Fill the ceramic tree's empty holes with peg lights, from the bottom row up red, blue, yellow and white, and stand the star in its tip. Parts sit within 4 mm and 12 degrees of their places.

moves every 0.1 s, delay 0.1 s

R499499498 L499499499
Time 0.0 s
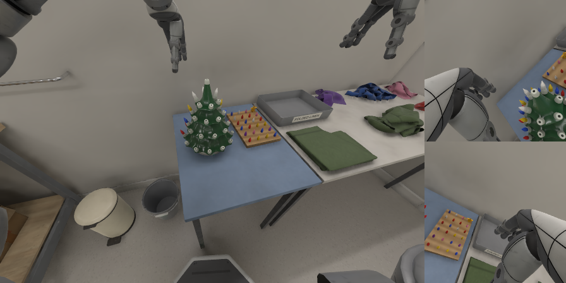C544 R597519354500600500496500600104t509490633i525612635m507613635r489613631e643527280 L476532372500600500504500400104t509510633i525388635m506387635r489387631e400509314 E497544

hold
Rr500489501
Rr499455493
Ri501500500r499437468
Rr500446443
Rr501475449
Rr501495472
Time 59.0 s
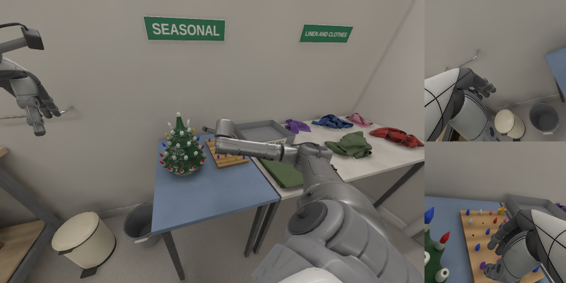C533 R511617417480597513538495592024t515531634i526571636m507571635r489544571e592583347 L399536330500600500560500420104t509510633i525388635m506387635r489387631e370513240 E463533

R516503548497495492500
R514504548497496493500
R513504548497496493500
R511505548498495493500
R510505548499495494500e465495515
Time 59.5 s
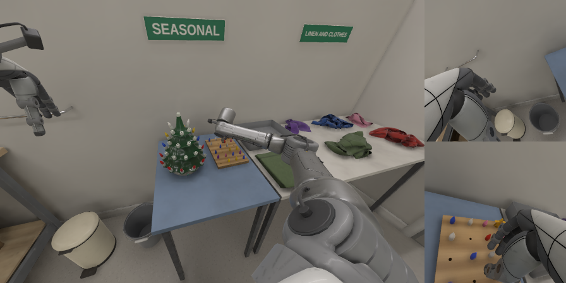C533 R520620443494600503529499596024t515531634i526571636m507571635r489544571e582579353 L399536330500600500560500420104t509510633i525388635m506387635r489387631e370513240 E463533

R509508543499496496500
R507510536500497497500
R504512522501498498500
R501511508
R500506500501500499500
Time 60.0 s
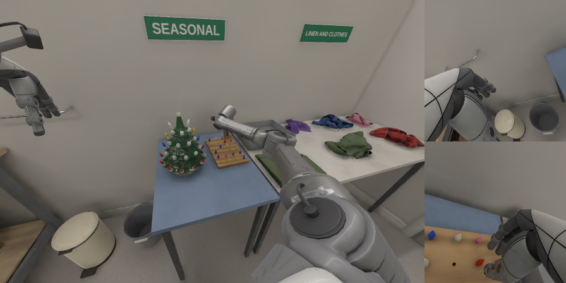C533 R525626462499600499523501597024t515531634i526571636m507571635r489544571e565577359 L399536330500600500560500420104t509510633i525388635m506387635r489387631e370513239 E463533

hold
R499499498
hold
R499500499
R500504499
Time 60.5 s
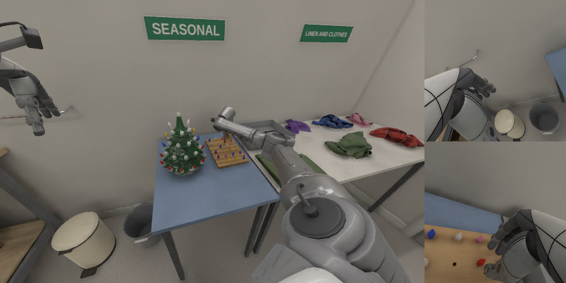C533 R525627462500600500523500597024t515531634i526571636m507571635r489544571e564579359 L399536330500600500560500420104t509510633i525388635m506387635r489387631e370513239 E463533

R499510499t500502500i500496499m500499500
R499515498t501505500i500493499m500495500
R499518498t501505500
R500517498t501505500i499496500m500495500
R500512498t501505500i499496500m500495500
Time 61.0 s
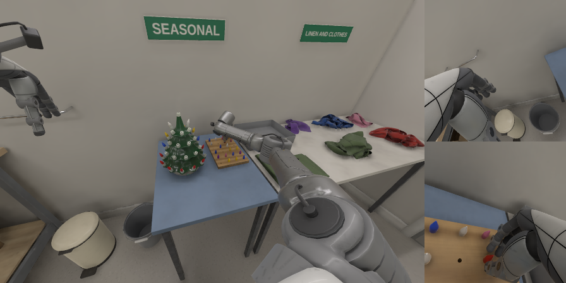C533 R524636462500600500523500597014t516536634i526564635m507566635r489544571e562582359 L399536330500600500560500420104t509510633i525388635m506387635r489387631e370513239 E463533

R500505499m500495500
Rt500503499i500499500m500499500
Rt501508497i500497499m500498498r500500498
Rt501513495i499495498m500496497r500500497
Rt501514495i499493497m500495497r500500497
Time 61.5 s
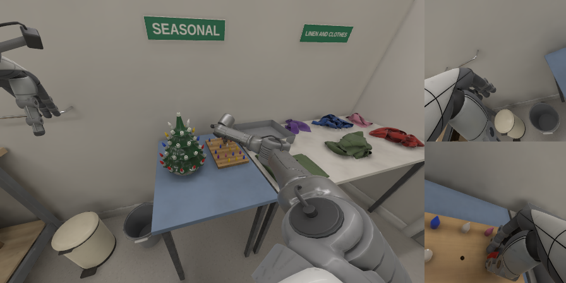C533 R524638463500600500523500597006t517540634i526563635m507562634r489544570e562584358 L399536330500600500560500420104t509510633i525388635m506387635r489387631e370513240 E463533

R500497498t501513496i498492497m500495498r500500497
R500493498t500512496i498491497r500500497
R500486498t500512496r500500497
R500474497t500513496r500500497
R499465494501500501500t500513496r500501497
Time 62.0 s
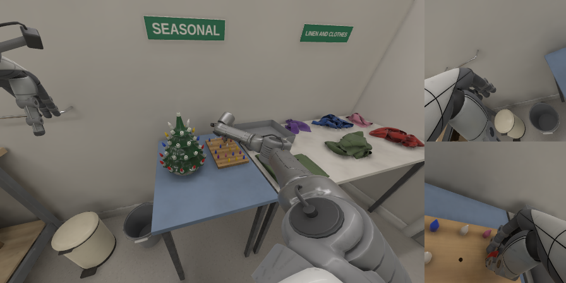C533 R524634462500600500523500597004t517541633i526562635m507561634r489544565e562583358 L399536330500600500560500420104t509510633i525388635m506387635r489387631e370513239 E463533

R495464483501499504500t500513495r500501497e519487499
R491470471500498507500t500513495r500501497e530490493
R489481461500497509500t500513495r500501498e535496489
R486489456501496510500t500512496
R483493454501496511500t500512496r500502499
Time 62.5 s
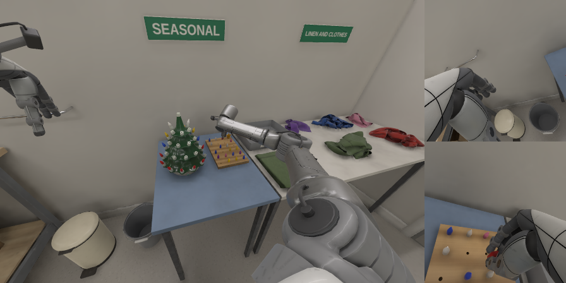C533 R519620449489599502520500598004t517542633i526562635m507561634r489545561e577577356 L399536330500600500560500420104t509510633i525388635m506387635r489387631e370513240 E463533

R481493454500496512500t500512496
R480493455500496512500t500513495
R479494455501496512500t500513495
R477494456501496512500t500513495e517506488
R477494458501496512500t500512495e513508489
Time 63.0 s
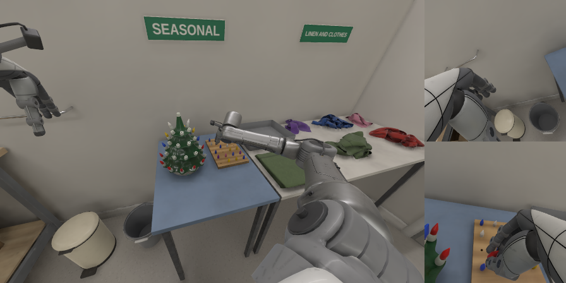C533 R508616425468595504513500599004t517542633i526562635m507561634r489547560e593579347 L399536330500600500560500420104t509510633i525388635m506387635r489387631e370513240 E463533

R477499465501497510500t500512495e506512492
R479505473501498508500t500512495
R485509484500498505500t500512496
R491510492t500512496
Rt500512496
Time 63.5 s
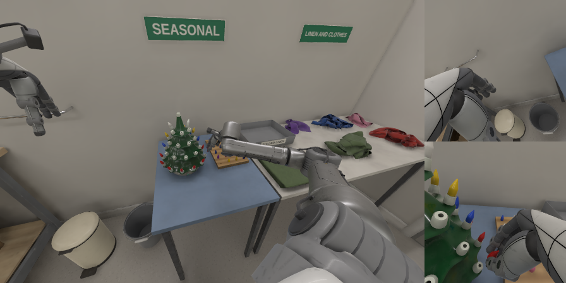C533 R497618412455589505508499600004t517541633i525562635m507561634r489547560e597585342 L399536330500600500560500420104t509510633i525388635m506387635r489387631e370513240 E463533

R499501498t500513496
Rt500513496i498491497
Rt500513496
Rt500513495
R498501499t500513495
R496503499t499512495
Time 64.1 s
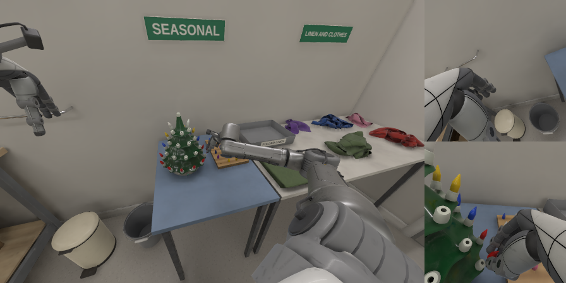C533 R496619411455589504508499600004t517541634i525562635m507561634r489547560e596587342 L399536330500600500560500420104t509510633i525388635m506387635r489387631e370513240 E463533

R495505498t499512495
R495506498t499512495
R496506498t499512496
R497504498t499512496
Rt499512496
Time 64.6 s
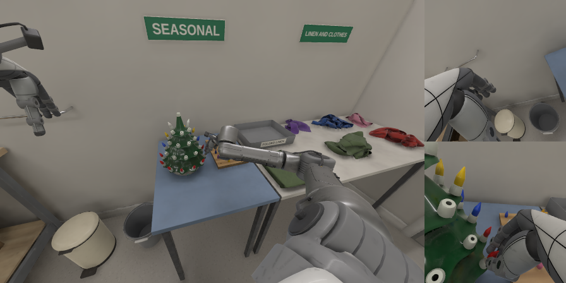C533 R494622411455589504508499600004t517541633i525562635m507561634r489547560e594590343 L399536330500600500560500420104t509510633i525388635m506387635r489387631e370513240 E463533

Rt499513496
R500499499t499513496
Rt499513496
Rt499513495i499491496
R499501498t499513495
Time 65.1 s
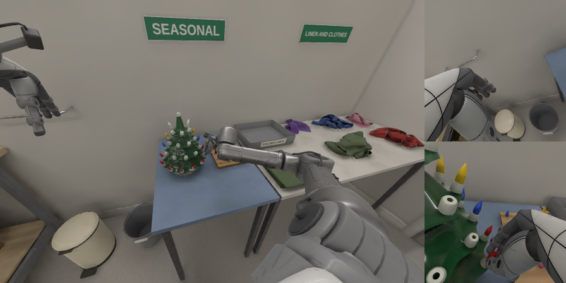C533 R493623411455589504508499600004t517541634i525562635m507561634r489547560e594590342 L399536330500600500560500420104t509510633i525388635m506387635r489387631e370513240 E463533

R498503498t499510497i499493497m500497499
R498503499t500503500i499498500m500499500
R498501499t500499500i499501500m500501500
hold
Rt500499500i499501500m500501500
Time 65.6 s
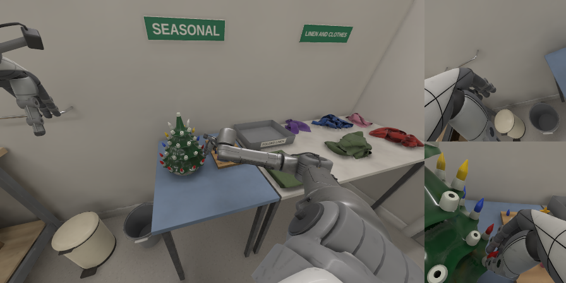C533 R493624411455589504508499600006t517540634i526563635m507561634r489547560e593592342 L399536330500600500560500420104t509510633i525388635m506387635r489387631e370513240 E463533

Rt500499500i500501500m500501500
Rt500497500i500503500m500504500
R503493499t499493500i500507500m500508500r500499503
R507486499t499493500m500508501r500497506
R512476502i500504500m500505501r500497507
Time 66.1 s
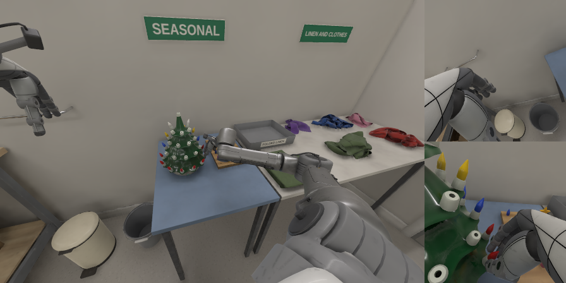C533 R493624411455589504508499600014t516536634i525567635m507566634r489547561e593591342 L399536330500600500560500420104t509510633i525388635m506387635r489387631e370513240 E463533

R517471508501499498500m500501501r500498507
R519480524502496494500r500499505
R516495540502493490500
R507504548502491488500r500500502
R499506551503490487500
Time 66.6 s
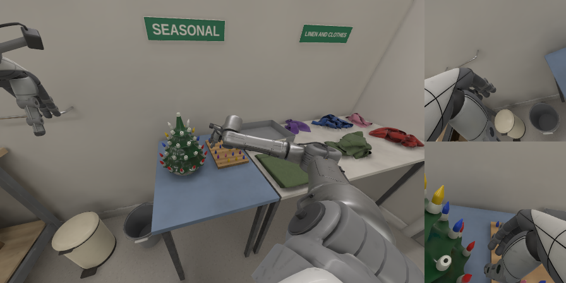C533 R502615422462593504502497600023t515531634i525570635m507570635r489543570e595581346 L399536330500600500560500420104t509510633i525388635m506387635r489387631e370513240 E463533

R493506551503490486500
R491506551502491486500
R490506551502491487500
R489507550502490488500
R489510545501491489500
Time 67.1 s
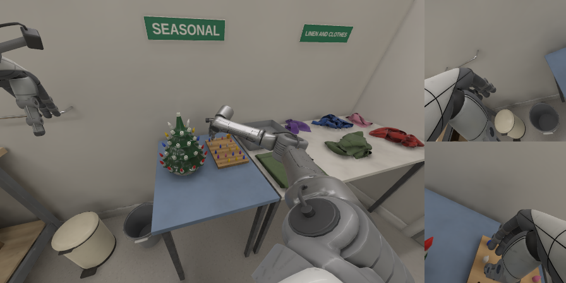C533 R500620451486599500482497598023t515531634i525571635m507570635r489543571e571578358 L399536330500600500560500420104t509510633i525388635m506387635r489387631e370513240 E463533

R490512538501493490500
R493512522502496493500
R496511507
R500507500
hold
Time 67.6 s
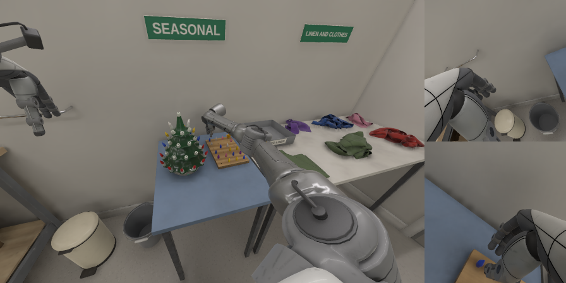C533 R498627467500600499471501596023t515531634i525571635m507570635r489543571e543575363 L399537330500600500560500420104t509510633i525388635m506387635r489387631e371513239 E463533

hold
hold
hold
hold
R500498497
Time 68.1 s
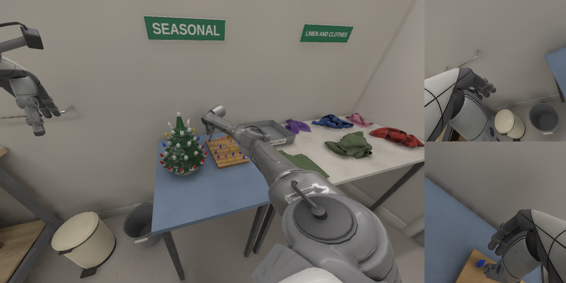C533 R497628468500600500472500596023t515531634i525571635m507570635r489543571e543575363 L399536330500600500560500420104t509510633i525388635m506387635r489387631e370513239 E463533

hold
hold
R500498497
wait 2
R500504497
R500510497t500501500i500499500m500498500
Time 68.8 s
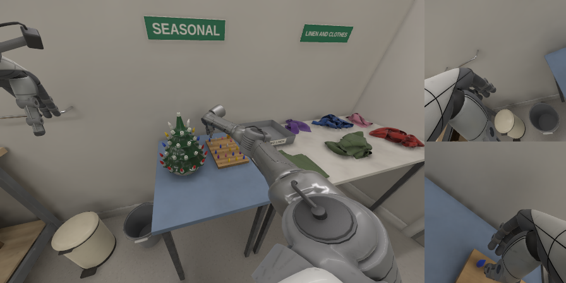C533 R497628468500600500472500596023t515531634i525571635m507570635r489543571e543576363 L399536330500600500560500420104t509510633i525388635m506387635r489387631e370513239 E463533

R500515498t501504500i500496500m500495500
R500518498m500495500
R500516497i500496500m500495500
R500511497t500503500i500496500m500495500
R500505497i500496500
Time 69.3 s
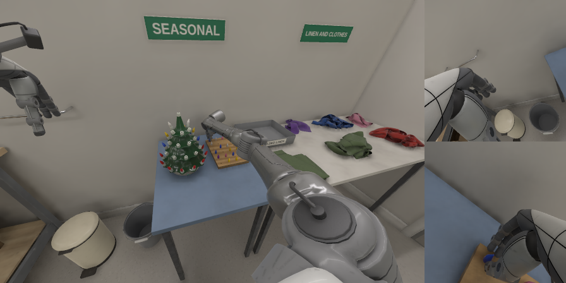C533 R497636468500600500472500596015t516535634i525567635m507565635r489543571e540579362 L399536330500600500560500420104t509510633i525388635m506387635r489387631e370513239 E463533

Rt500503500i500496500
Rt500503500i500497500
Rt500499500i501500500
Rt500505499i500498499m500497499r500500499
R501497497t501508497i499496498m500495498r500500497
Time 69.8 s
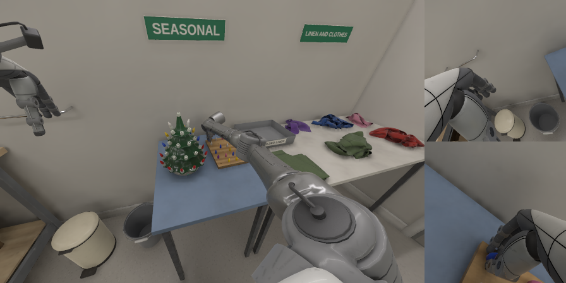C533 R497638468500600500472500596008t516537634i526563636m507561635r489543571e539580361 L399536330500600500560500420104t509510633i525388635m506387635r489387631e370513239 E463533

R500491497t500507498i499496499
R500484497t500506498i499495499r500500497
R501471494500499500500t500507498i499494498m500497499r500500497e511487503
R501462489t500509498i499493498m499496499r500500497
R504464475500498500500t500511497r500500497
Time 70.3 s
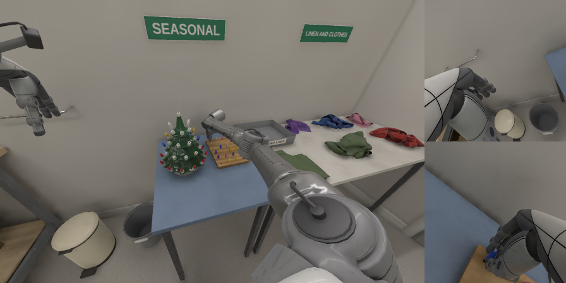C533 R497631467500600500471500596005t517539633i526562635m507558634r489544567e544577362 L399536330500600500560500420104t509510633i525388635m506387635r489387631e370513239 E463533

R506472460500497500500t501512496i498493498m500496498r500501497
R509481451500496500500t500513495i498491496m500497498r500501497
R509488448499495500500t500512496i498489497m500497499r500501497
R508491447499495500500t500511496e545492487
R508492446499495500500t500512496i497489496m500497499r500501498e541491486
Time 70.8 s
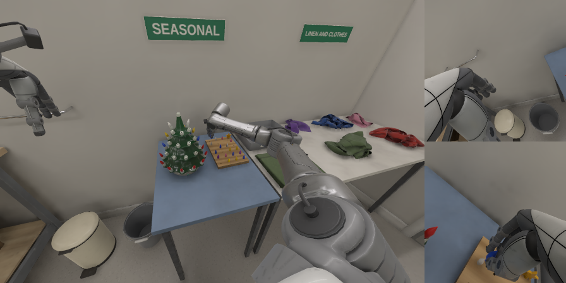C533 R500618447501600502466498594002t517541633i526563636m506556634r489545563e571575358 L399536330500600500560500420104t509510633i525388635m506387635r489387631e370513240 E463533

R508492446499495499500t500511496i497491496m500498499e537490485
R508492447499495499500t500508498i498493497m500501500r499501499
R505491447499495499500t499506499i499494498m500502501r499501499
R502491446500495498500t499506499
R499491446500495498500t499506498
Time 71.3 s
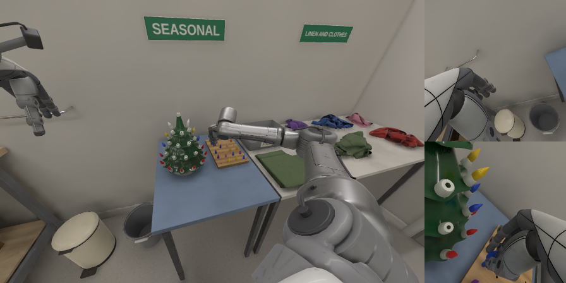C533 R504614418502600503457498590002t517541634i526563636m506555634r489546560e593568350 L399536330500600500560500420104t509510633i525388635m506387635r489387631e370513240 E463533

R496491446500494498500t499504498i498494498r500500501
R490491447501494498500t499502499i498495498m500502501
R485491449501495497500t498501500r501499503
R478491452501495496500t499503499i499493498r501499503
R471491455502494496500t499507498i499493498m501500500r500499502
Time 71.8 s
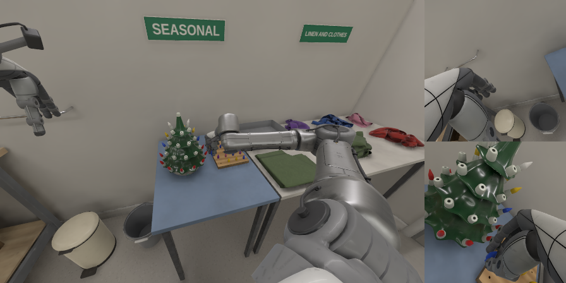C533 R501609390505600507449497586004t517539634i526562636m506556635r489546561e599564346 L399536330500600500560500420104t509510633i525388635m506387635r489387631e370513240 E463533

R464491460502494496500t499507498r500500499
R458490466503495495500t499507498i498495498e449517525
R454490474503495495500t499505498
R450490481504494494500t499504499i499496499m500501501r500500501
R449490491504494494500t499504499r500500502
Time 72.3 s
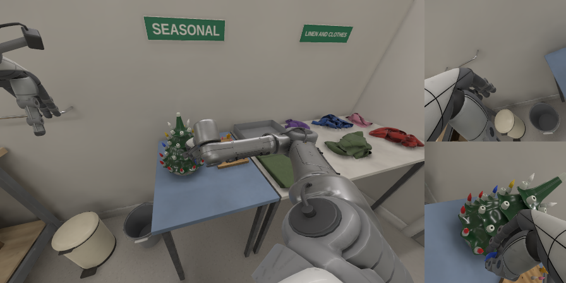C533 R481604371513598513440497580004t517539634i526562635m507557635r489545562e577572357 L399536330500600500560500420104t509510633i525388635m506387635r489387631e370513240 E463533

R449490500504495494500t499506498i499494498m499500500
R451491511504495494500t499505498i499495498
R454491520505495494500t499503499
R458492528505496494500t499503499i499496499m501501500
R462493532505496495500t499508498i498494498m501499500e462488501
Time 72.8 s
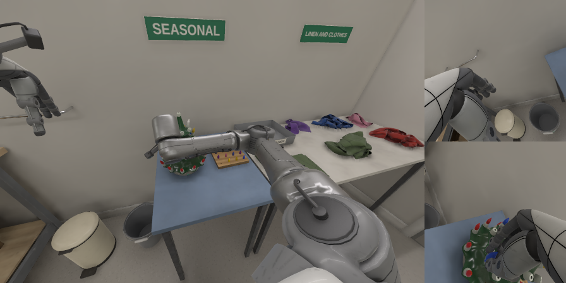C533 R454600375524594523432499573004t517539634i526562635m506557635r489545564e544572364 L399536330500600500560500420104t509510633i525388635m506387635r489387631e370513240 E463533

R468497532505497496500t499511497i498492498m500498499r500500499e469491499
R475502528504497497500t499510497r500501498e477496498
R487508519503498498500t499507498i499493498m500499499r500501497
R498510511502499500500t498505499i499495498
R503506506t498503499m500501500r500499500
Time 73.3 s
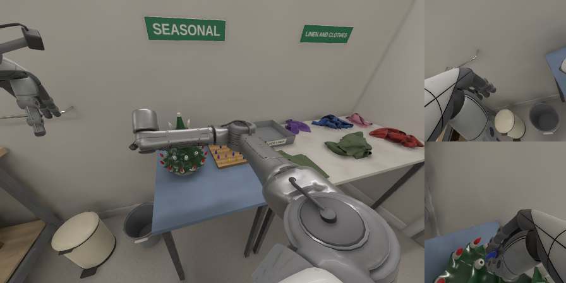C533 R438601391531590530429501570003t517540634i526562636m507557635r489546561e529569363 L399537330500600500560500420104t509510633i525388635m506387635r489387631e371513240 E463533

Rt498503499i499496498r500499502
Rt499502499i499497499m500501501r500499504
Rt499502499r500499504
Rt499505499i499496499
Rt499506499m500499500r500500501
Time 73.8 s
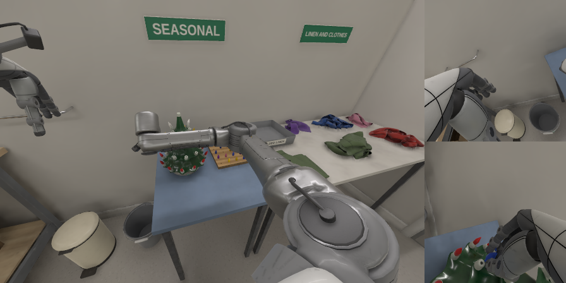C533 R439602392530590531428500570005t517538634i526562636m507557635r489545565e530569363 L399536330500600500560500420104t509510633i525388635m506387635r489387631e370513240 E463533

R501500500t499506499r500500499
R502500500t499504499
Rt499502499i499496499m500500499
Rt499502499i499497499r500500501
R500499499t499502499m500501500r500500502
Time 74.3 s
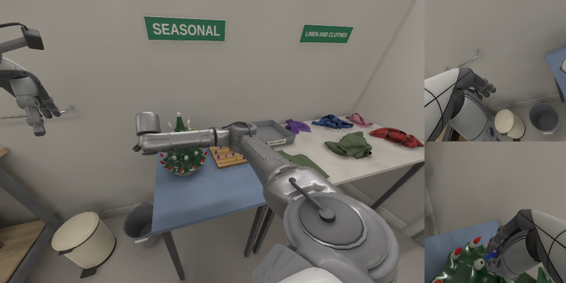C533 R439602392530590531428500570005t517539634i526562636m507557635r489545565e530569363 L399537330500600500560500420104t509510633i525388635m506387635r489387631e370513240 E463533

Rt499502500r500499503
R500500500t499502500
R501502501498501500500t500504499
R502505501t500503499
R503507502498500500500t499502499
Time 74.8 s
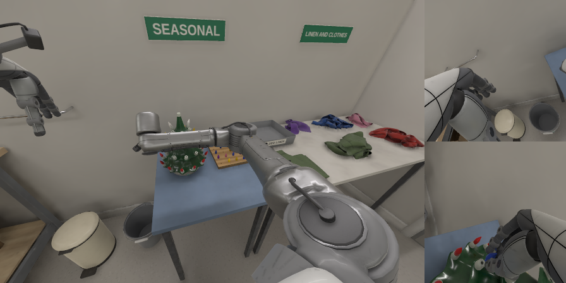C533 R439603392530591530429501570005t516538635i526562636m507558635r489544568e530570363 L399537330500600500560500420104t509510633i525388635m506387635r489387631e370513240 E463533

R503507502t499502499
R503505501t499502499i499498499r500500501
R503503500t500502499
Rt500504499i499497499m500499500
Rt500508498i499495498m500498499r500501498
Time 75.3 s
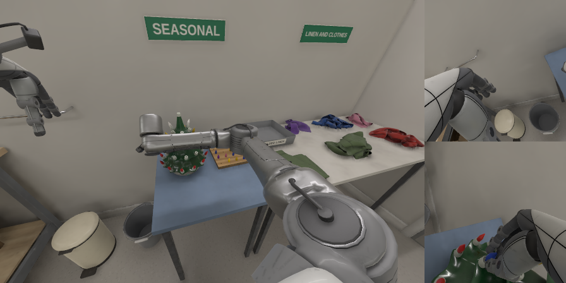C533 R440606394530591528429502570006t516538634i526562636m507558635r489544568e532571363 L399537330500600500560500420104t509510633i525388635m506387635r489387631e370513240 E463533

Rt500512496i499492497m500496498r500500497
Rt500511496r500500497
R501501499t500509497i498493498m500497499r500500497
R501503500t500509498r500501497
R502503500t500504499i499497499m500499500r500500499
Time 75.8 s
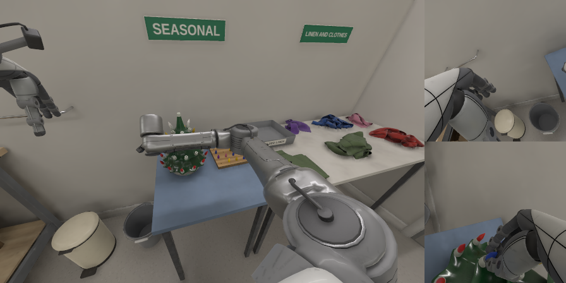C533 R440607394530591528429502570003t517540634i527561635m507556635r489544565e532571363 L399537330500600500560500420104t509510633i525388635m506387635r489387631e370513240 E463533

R502502500t500501500i501500500m500501500r500500502
Rt500500499
Rt500499500i500501500m500501500
Rm500502500
Rt500499500i500501499
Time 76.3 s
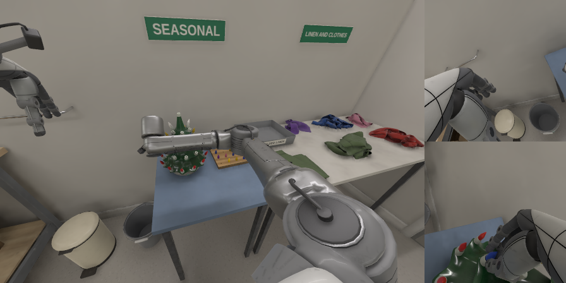C533 R441608394530591528429502570006t517538634i527563636m507557635r489544566e532572363 L399537330500600500560500420104t509510633i525388635m506387635r489387631e370513240 E463533

R499496498t499495499i500505499m500507500
R497490496t499492500i500509499m500512500r500499503
R495481491i499507500r500499504
R495472485499501501500t499497501i499503501m500506501r500499504
R504475476498501502500e500489502
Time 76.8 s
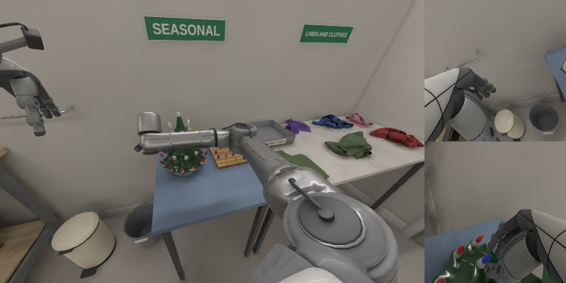C533 R439602392530591528429502570024t515531634i526571635m507569635r489543569e531570363 L399537330500600500560500420104t509510633i525388635m506387635r489387631e370513240 E463533

R520490466497500504500t500501500r500500502
R533502462495499505500i500499500
R539507463494500505500
R544509468494500505500
R547510475494500505500e552507495
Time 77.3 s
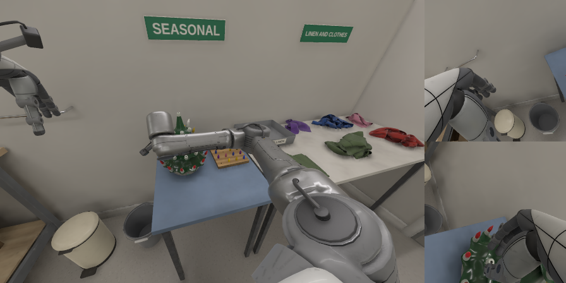C533 R453600373521595521428501570023t515531634i526570636m507570635r489543571e542571364 L399536330500600500560500420104t509510633i525388635m506387635r489387631e370513240 E463533

R550511485494500505500
R553511494494500505500
R554511504494500504500
R553511512494500504500
R550511519495500504500
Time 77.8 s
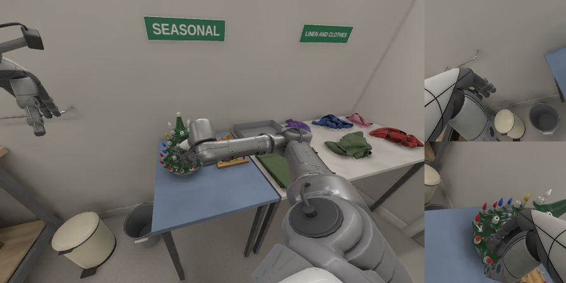C533 R480606370512599512428500569023t515531634i526570636m507570635r489543571e576572357 L399536330500600500560500420104t509510633i525388635m506387635r489387631e370513240 E463533

R546510526496500504500
R540510532496500504500
R534511538497500503500
R528511543498500503500e514486490
R522510547498500503500e504494497
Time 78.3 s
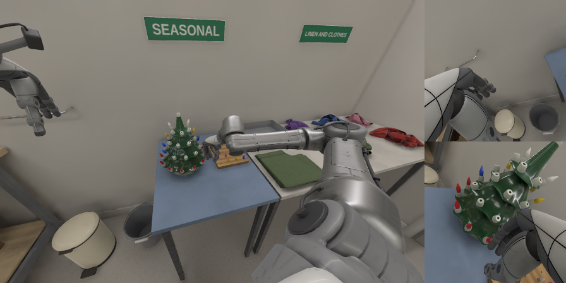C533 R502613387505600504427501569023t515531634i526570636m507570635r489543571e603560343 L399536330500600500560500420104t509510633i525388635m506387635r489387631e370513240 E463533

R516509549499500502500e495504504
R510510549499500501500
R505510551499500501500
R501509551
R499512548500500501500
